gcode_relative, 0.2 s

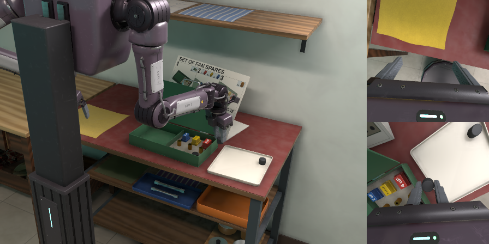R 466 -292 881, 16 -7 -98, -36 -93 0, 27. L 244 287 917, 35 8 -93, 22 -98 0, 110. Base. Camera -855 -900 1702, 76 45 -46, 52 -85 3

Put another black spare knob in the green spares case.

T1 G91 G1 X-23.8 Y39.0 Z1.0 A-0.1 B0.0 C6.9 S0.0
